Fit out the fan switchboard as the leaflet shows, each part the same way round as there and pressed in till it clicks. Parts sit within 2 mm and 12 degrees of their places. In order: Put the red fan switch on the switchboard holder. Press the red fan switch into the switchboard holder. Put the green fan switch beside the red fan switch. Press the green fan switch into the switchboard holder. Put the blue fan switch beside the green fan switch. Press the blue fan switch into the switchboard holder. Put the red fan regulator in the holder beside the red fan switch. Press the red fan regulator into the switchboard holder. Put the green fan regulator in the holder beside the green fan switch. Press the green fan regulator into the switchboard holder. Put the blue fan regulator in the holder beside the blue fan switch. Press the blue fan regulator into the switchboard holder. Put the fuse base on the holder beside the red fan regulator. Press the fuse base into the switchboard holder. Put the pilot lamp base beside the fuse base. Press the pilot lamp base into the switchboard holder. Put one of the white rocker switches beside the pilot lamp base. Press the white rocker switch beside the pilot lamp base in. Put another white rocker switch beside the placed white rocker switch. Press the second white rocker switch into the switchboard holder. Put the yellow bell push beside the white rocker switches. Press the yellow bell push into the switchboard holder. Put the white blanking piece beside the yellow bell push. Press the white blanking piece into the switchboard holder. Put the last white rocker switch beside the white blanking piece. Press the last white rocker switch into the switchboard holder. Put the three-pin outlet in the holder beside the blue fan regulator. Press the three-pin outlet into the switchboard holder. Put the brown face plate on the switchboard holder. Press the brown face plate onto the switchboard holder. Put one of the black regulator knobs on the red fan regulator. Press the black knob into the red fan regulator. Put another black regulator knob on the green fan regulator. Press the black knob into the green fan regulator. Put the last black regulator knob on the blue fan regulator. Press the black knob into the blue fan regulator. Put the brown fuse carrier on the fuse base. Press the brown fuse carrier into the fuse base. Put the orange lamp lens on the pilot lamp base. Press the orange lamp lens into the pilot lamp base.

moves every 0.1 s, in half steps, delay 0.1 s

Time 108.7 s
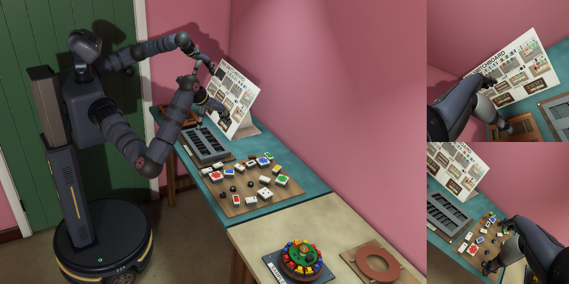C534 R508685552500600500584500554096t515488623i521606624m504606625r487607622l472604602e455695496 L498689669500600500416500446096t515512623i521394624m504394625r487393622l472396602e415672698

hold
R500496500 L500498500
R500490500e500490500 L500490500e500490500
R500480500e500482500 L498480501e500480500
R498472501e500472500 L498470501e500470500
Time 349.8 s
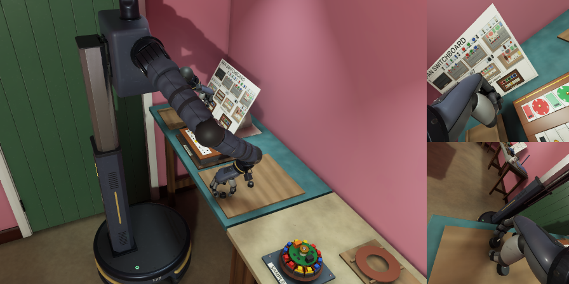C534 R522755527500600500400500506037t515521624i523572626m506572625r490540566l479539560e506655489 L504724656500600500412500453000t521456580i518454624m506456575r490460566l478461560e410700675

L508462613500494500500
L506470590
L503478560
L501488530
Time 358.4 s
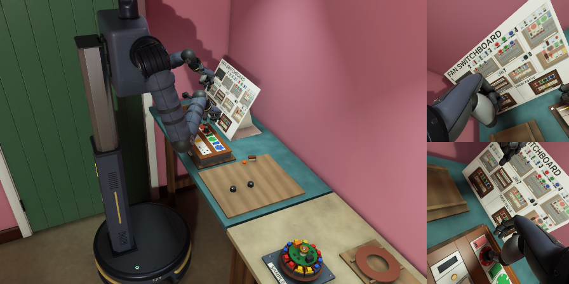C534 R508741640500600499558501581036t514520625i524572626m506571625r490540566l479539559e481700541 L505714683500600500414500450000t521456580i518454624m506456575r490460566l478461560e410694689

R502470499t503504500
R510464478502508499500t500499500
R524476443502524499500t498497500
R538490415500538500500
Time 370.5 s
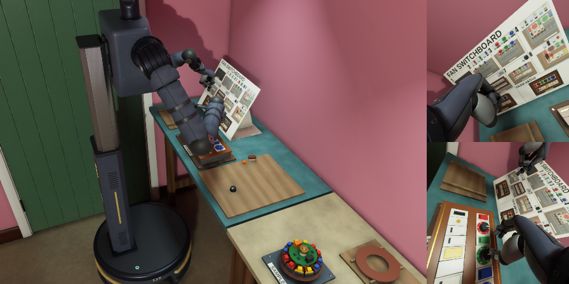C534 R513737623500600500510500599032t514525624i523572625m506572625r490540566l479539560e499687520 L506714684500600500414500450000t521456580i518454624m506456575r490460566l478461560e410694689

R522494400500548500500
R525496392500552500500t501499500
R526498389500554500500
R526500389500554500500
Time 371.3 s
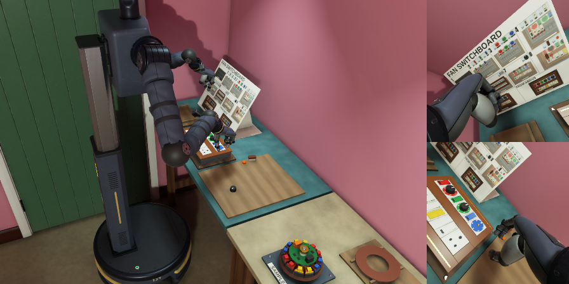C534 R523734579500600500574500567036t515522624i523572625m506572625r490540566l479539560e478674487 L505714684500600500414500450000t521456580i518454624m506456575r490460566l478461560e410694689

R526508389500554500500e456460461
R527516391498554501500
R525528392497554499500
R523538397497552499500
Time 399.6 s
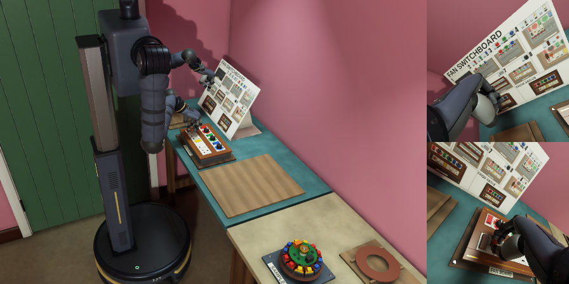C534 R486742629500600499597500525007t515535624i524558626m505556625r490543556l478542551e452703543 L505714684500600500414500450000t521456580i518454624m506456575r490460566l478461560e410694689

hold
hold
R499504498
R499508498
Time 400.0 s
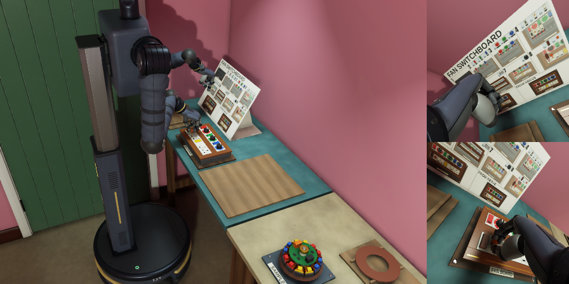C534 R486742629500600499597500525007t515535624i524558626m505556625r490543556l478542551e452703543 L505714684500600500414500450000t521456580i518454624m506456575r490460566l478461560e410694689

R497508499
R498508501
R500506500
R501504497
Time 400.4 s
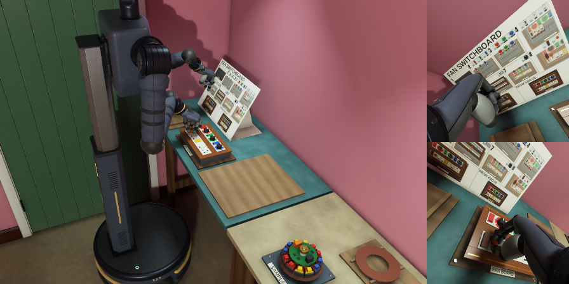C534 R486744629500600499597500525007t515535624i524558626m505556625r490543556l478542551e452703542 L505714684500600500414500450000t521456580i518454624m506456575r490460566l478461560e410694689

R500504500
R500506500
hold
hold
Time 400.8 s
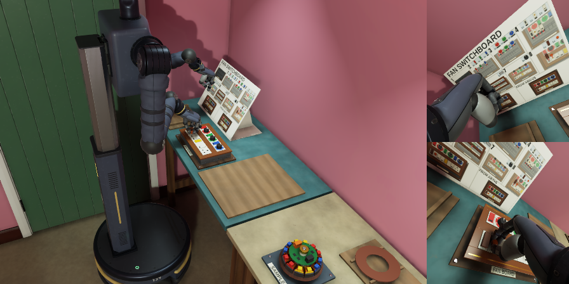C534 R486745629500600499597500525007t515534624i524557626m505555625r490543556l478542551e452703542 L505714683500600500414500450000t521456580i518454624m506456575r490460566l478461560e410694689

Rt500506499i499496499m500498499
Rt500501500i500501500m500500501
Rt500499500i500502500m500502500
Rt500498500i500503500m500503500
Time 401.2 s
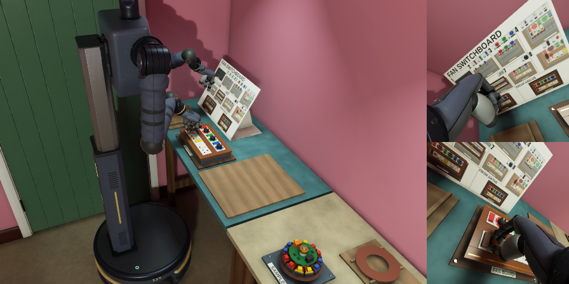C534 R486745629500600500597500525009t515533625i524558626m505555625r490543556l478542551e452703542 L505714683500600500414500450000t521456580i518454624m506456575r490460566l478461560e410694689

Rt500497500i500504500m500505500
Rt500493500i500509500m500511501r500499502l500499501
Rt500495499i500510499m500512501r500496504l501497503
Rt500497500i500509499m501512502r500499505l500499504
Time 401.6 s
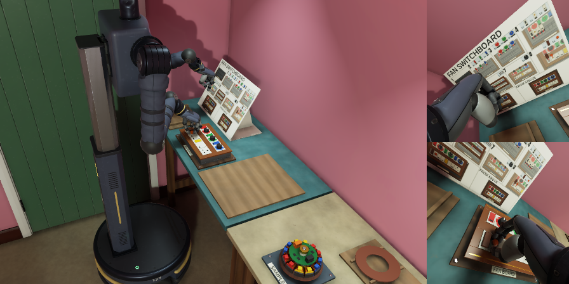C534 R486745629500600500597500525019t515528625i524564626m505560624r490542557l478541551e452703542 L505714684500600500414500450000t521456580i518454624m506456575r490460566l478461560e410694689

Rt501500500i500504499m501511502r500499503l501499503
Rt500501500i500499500r500501505l501499506
R501498497i500497501m501507502
R502490499
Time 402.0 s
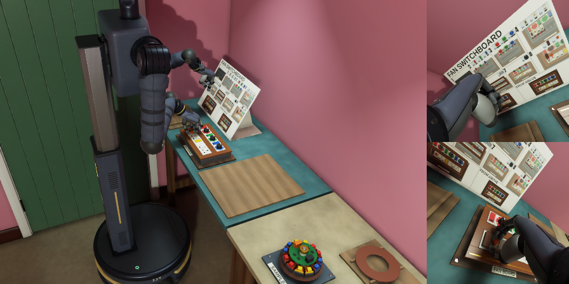C534 R486745629500600499597500525026t515527624i524569625m506568624r490541563l479539557e452703542 L505714684500600500414500450000t521456580i518454624m506456575r490460566l478461560e410694689

R502484499i500498500r500500502
R502480499m499497500
R510484502m499495499r500499501
R528492509502500499500m499495499r500499501
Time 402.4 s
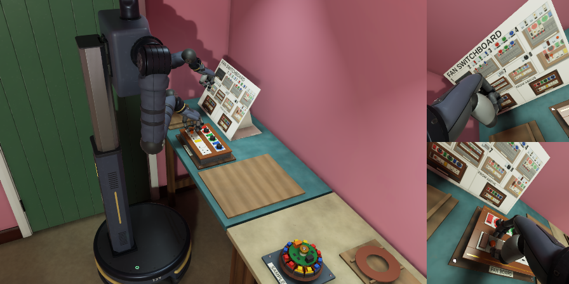C534 R486742629500600499597500525026t515527624i524566625m507571626r490541565l479539559e451703542 L505714684500600500414500450000t521456580i518454624m506456575r490460566l478461560e410694689

R531500510
R518506505m500498500
R505510502
R502516499
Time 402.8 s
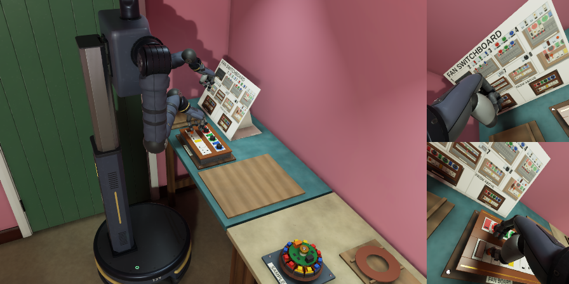C534 R491742630500600500597500525024t515527624i524566625m506567625r490540566l479539559e454704544 L506714684500600500414500450000t521456580i518454624m506456575r490460566l478461560e410694689

R502520499e507500497
R504526498e509502496
R505526498
R505526496t503500501
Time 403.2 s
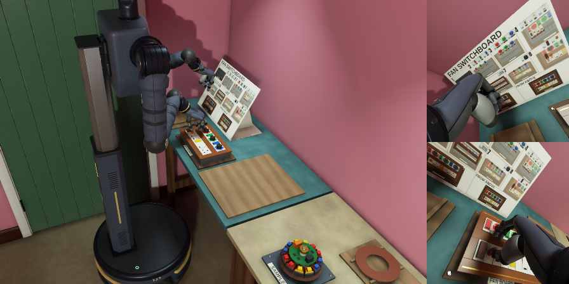C534 R491742631500600501597500525024t513527623i524566625m506566625r490540566l479539559e455703544 L505714683500600500414500450000t521456580i518454624m506456575r490460566l478461560e410694689

hold
Rt503501502
Rt504501502
R502518495t504492502i500508500m500508500
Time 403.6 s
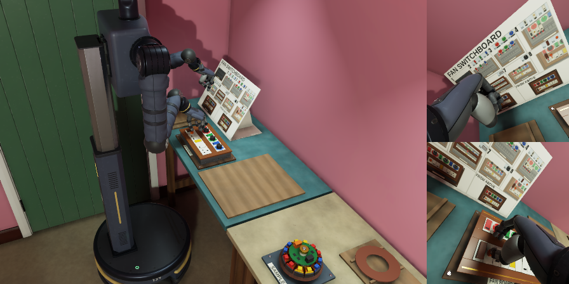C534 R491742631499600501597501525025t513527624i524566625m506566625r490540566l479539559e455704545 L505714683500600500414500450000t521456580i518454624m506456575r490460566l478461560e410694689

R502506495t504490501
R501488497t504489500
R497470499t503489500
R505450487501498497500t499498499
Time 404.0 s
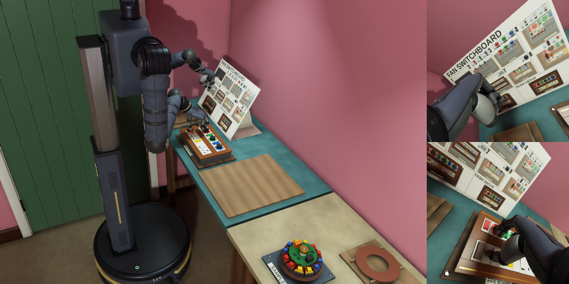C534 R492740630499600500597501525041t517518625i524574625m506574625r490540566l479539559e455704544 L506714684500600500414500450000t521456580i518454624m506456575r490460566l478461560e410694689

R518438463500494500500t498502499
R534438439500492500500t497503500e529496452
R544444423500490500500e538492434
R548458412500490500500t499501500e538484419
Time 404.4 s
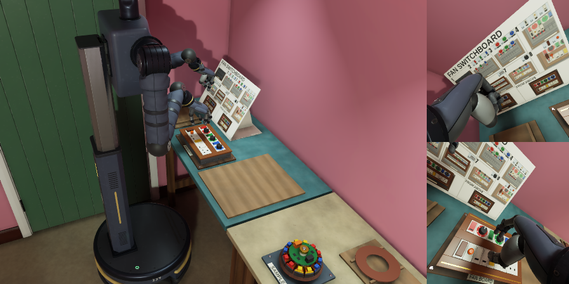C534 R497728621500600500596500529041t515518624i524574625m506574625r490540566l479539559e458703539 L505714684500600500414500450000t521456580i518454624m506456575r490460566l478461560e410694689

R550476407500490500500
R553492403499488498500
R554500401500488500500
R546500413500490500500
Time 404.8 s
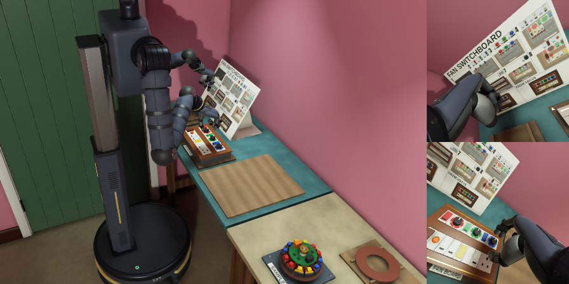C534 R508723601500600500593500538040t515519624i524574625m506574625r490540566l479539559e465698518 L505714684500600500414500450000t521456580i518454624m506456575r490460566l478461560e410694689

R535500436500494500500
R521500464
R509500485
hold
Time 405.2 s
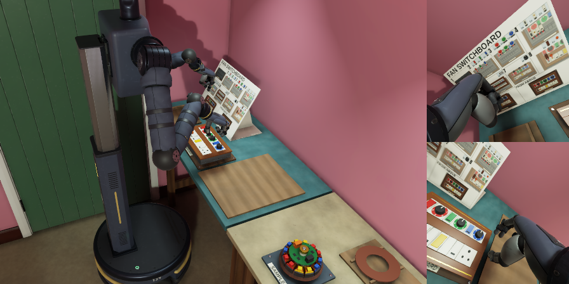C534 R515723588500600501591500541040t515519624i524574625m506574625r490540566l479539559e469689502 L505714683500600500414500450000t521456580i518454624m506456575r490460566l478461560e410694689

hold
hold
R500500500
R500500500500498500500
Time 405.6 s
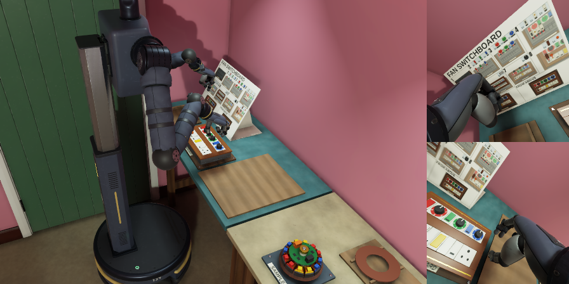C534 R515723588500600500591500541040t515519624i524574625m506574625r490540566l479539559e469689501 L505714683500600500414500450000t521456580i518454624m506456575r490460566l478461560e410694689

hold
hold
hold
hold
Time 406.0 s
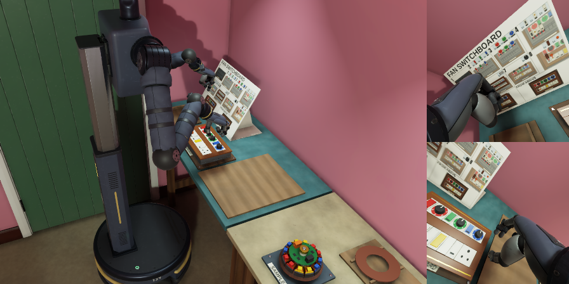C534 R515723588500600500591500542040t515519624i524574625m506574625r490540566l479539559e469689501 L505714684500600500414500450000t521456580i518454624m506456575r490460566l478461560e410694689

hold
hold
hold
hold
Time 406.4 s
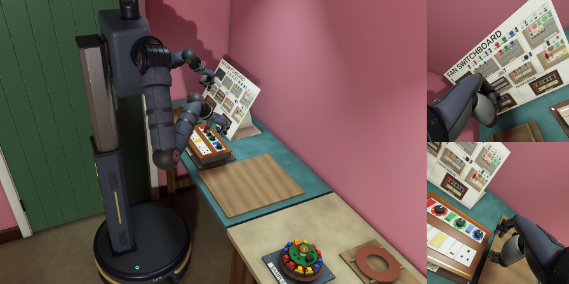C534 R515723588500600500591500542040t515519624i524574625m506574625r490540566l479539559e469689501 L505714684500600500414500450000t521456580i518454624m506456575r490460566l478461560e410694689

hold
hold
hold
hold
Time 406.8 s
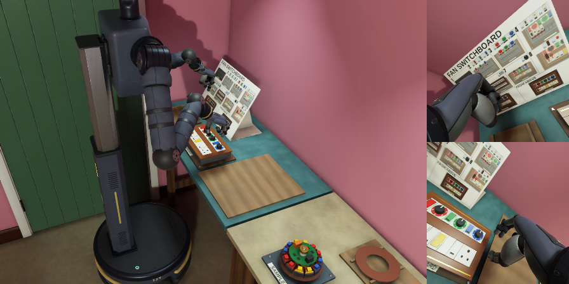C534 R515723588500600500591500542040t515519624i524574625m506574625r490540566l479539559e469689501 L505714684500600500414500450000t521456580i518454624m506456575r490460566l478461560e410694689

done
